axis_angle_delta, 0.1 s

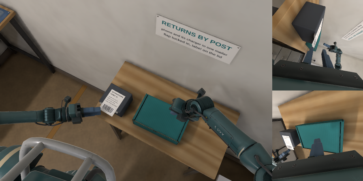R 485 -142 138, 6 40 -92, 0 -92 -40, 0. L 380 175 98, 50 -85 -18, 13 -13 98, 29. Base. Camera 166 -141 1055, 35 19 -92, 38 -93 -4

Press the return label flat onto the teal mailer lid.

right position: 0.0 0.0 0.0
left position: -0.8 1.6 -1.5; rotation: -0.93 0.36 -0.01 6.3
base: 0.0 0.0 0.0
